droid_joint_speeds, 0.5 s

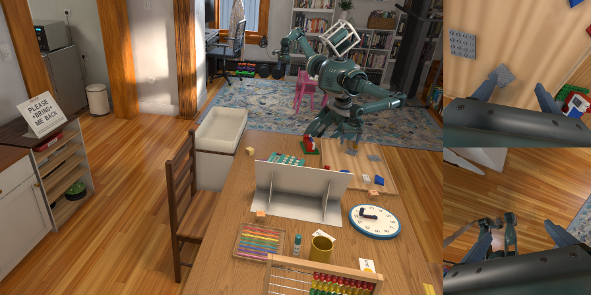R joints -7 129 31 122 -47 84 -136, 321 -266 1054, 0 0 -100, 0 -100 0, 110. L joints 97 104 -102 105 -93 86 72, 293 546 836, 0 0 -100, 94 -34 -1, 78. Torso joints 302. Base. Camera 1613 1900 1768, -30 -82 -49, -94 34 1

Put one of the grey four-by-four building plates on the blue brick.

[0.00, 0.00, 0.00, -0.01, 0.00, 0.01, 0.00, 0.00, -0.07, 0.50, -0.03, -0.09, -0.05, -0.11, -0.58, 0.29, -0.002, 0.000, 0.000, 0.000]
